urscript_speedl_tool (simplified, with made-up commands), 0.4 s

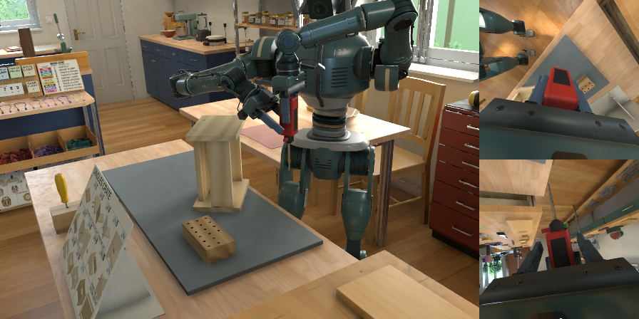R 112 383 1213, 69 58 -43, 53 0 85, 66. L 125 354 1205, 2 100 -2, -52 -1 -85, 42. Base. Camera 737, -2 37 93, 100 5 0

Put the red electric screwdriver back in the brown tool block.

right: speedl(in_tool([-0.001, -0.001, 0.017, 0.00, 0.00, 0.00]), a=5)
right: rq_move(102)
left: speedl(in_tool([0.000, 0.000, 0.000, 0.00, 0.00, 0.00]), a=5)
left: rq_move(181)
set_base([0.000, 0.000, 0.000])
